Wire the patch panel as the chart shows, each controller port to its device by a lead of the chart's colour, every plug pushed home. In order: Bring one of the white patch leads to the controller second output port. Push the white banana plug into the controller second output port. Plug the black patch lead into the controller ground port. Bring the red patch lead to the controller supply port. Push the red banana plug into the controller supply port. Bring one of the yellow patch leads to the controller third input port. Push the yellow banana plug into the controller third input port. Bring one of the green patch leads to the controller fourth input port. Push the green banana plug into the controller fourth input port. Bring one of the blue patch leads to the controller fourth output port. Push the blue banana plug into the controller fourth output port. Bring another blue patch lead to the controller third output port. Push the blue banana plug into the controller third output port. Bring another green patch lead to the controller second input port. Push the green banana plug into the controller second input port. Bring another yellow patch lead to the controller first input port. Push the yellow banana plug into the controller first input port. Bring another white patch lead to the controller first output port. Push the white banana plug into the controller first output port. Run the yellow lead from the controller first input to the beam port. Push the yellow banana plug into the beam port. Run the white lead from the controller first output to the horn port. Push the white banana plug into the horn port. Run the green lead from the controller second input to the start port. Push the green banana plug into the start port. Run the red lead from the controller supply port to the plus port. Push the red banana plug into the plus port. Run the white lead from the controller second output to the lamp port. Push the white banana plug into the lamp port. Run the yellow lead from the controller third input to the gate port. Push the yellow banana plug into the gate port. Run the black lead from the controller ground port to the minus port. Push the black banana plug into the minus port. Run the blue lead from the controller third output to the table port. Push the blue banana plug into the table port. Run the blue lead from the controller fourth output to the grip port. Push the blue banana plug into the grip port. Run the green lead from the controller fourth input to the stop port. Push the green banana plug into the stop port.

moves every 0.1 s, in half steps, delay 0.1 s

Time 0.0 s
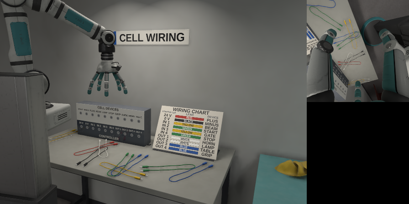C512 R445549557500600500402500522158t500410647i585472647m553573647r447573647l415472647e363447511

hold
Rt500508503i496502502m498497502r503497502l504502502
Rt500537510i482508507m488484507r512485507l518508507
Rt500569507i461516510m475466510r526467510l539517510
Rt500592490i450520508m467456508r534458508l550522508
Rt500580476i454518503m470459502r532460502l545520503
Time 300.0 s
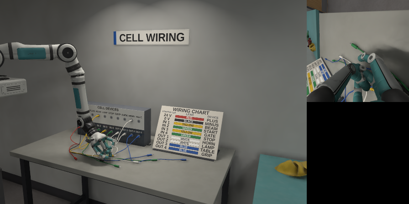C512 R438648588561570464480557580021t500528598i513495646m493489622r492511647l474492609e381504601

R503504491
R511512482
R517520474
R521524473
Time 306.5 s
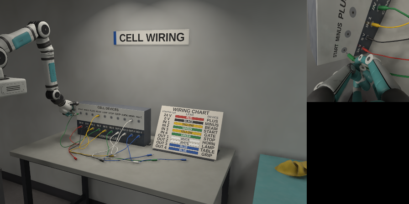C512 R357616692530571564422557473015t500528598i505495642m493489622r494502642l474492609e331472633

hold
R503498497
R505498496
hold
hold
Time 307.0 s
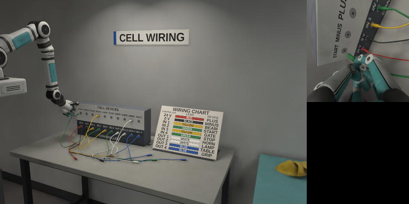C512 R358616692530571564422557474015t500528598i505495642m493489622r494502642l474492609e332472633

hold
hold
R502498501504506499500
R504498505506510498500
hold
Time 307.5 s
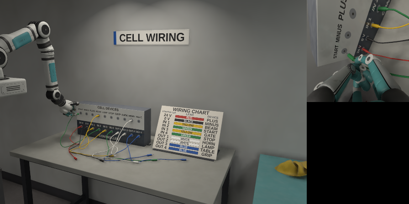C512 R358616693532570564422558475015t500528598i505495642m493489622r494502642l474492609e331472634

R500498500502502499500
hold
hold
hold
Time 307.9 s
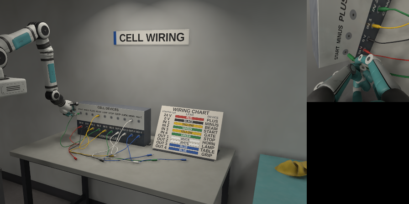C512 R358616694534569564422559479015t500528598i505495642m493489622r494502642l474492609e330473634

R504498501
R506498505
R506498505
R504498505
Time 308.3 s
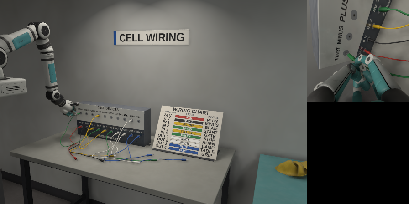C512 R359616695534569564422559479015t500528598i505495642m493489622r494502642l474492609e331473634

R502498506
R500498506
R503496510
R507494515
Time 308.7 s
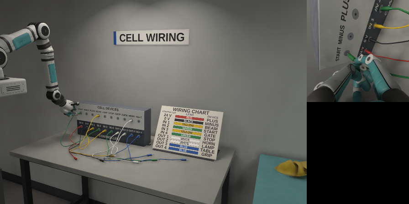C512 R359616696534569564422559479015t500528598i505495642m493489622r495503642l474492609e330473635

R509494516r506494495
R509492514i490504492r506493494
R510492514i489503492r506492493
R511492515r505491493
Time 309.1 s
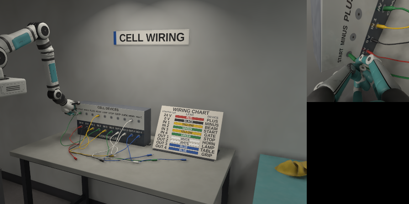C512 R360615698534569564422558478015t500528598i506497642m493489621r497504642l474492609e331473635

R509496516
R507496517r505490492
R509496514
hold
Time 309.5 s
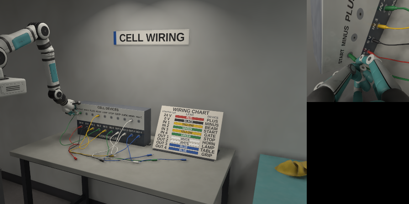C512 R360616699534569564422558478015t500529598i506497642m493489622r497504641l474492609e331474635

R507496510
R507496508
R502498499
R497500490
R497500490
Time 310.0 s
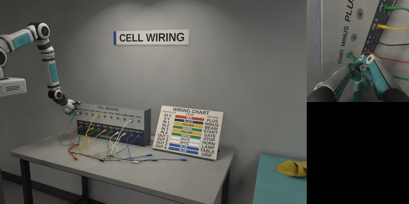C512 R360616699534569564422558478015t500528598i505497642m493489622r496504641l474492609e331474635

hold
hold
hold
Ri509501505r497509506
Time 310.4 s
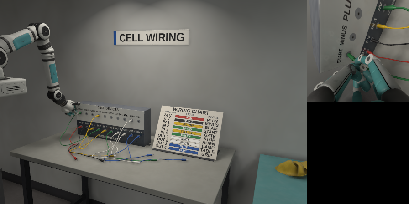C512 R360616698534569564422559479015t500528598i504494641m493489622r495502641l474492609e331474635

Ri510501505r497510506
hold
hold
hold
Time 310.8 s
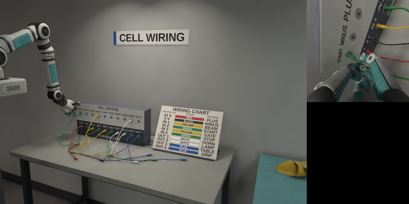C512 R360616698534569564422559479020t500528598i512496646m493489622r492510646l474492609e331474635

hold
hold
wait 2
R497478484
R496458468500504500500
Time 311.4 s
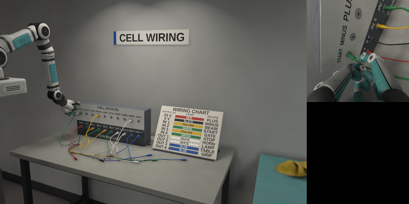C512 R360616698534569564422559479021t500528598i513495646m493489622r492511647l474492609e331474635

R506454438500522500500
R514462410500540500500
R520474395500554500500
R525486392498564501500
